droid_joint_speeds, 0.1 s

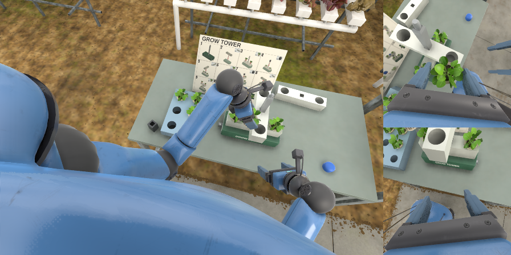R joints 13 -28 140 21 -86 142, 350 -196 204, 47 25 -85, 48 -88 0, 80. L joints -25 15 114 21 -104 146, 485 -62 288, 19 -48 -85, -93 -36 0, 74. Torso joints 706. Base. Camera 88 23 891, 41 16 -90, 36 -93 0

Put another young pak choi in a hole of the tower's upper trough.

[-0.03, -0.01, 0.01, -0.01, 0.01, 0.02, 0.15, -0.25, 0.14, -0.27, -0.12, 0.20, 0.15, 0.23, 0.000, 0.000, 0.000, 0.00]
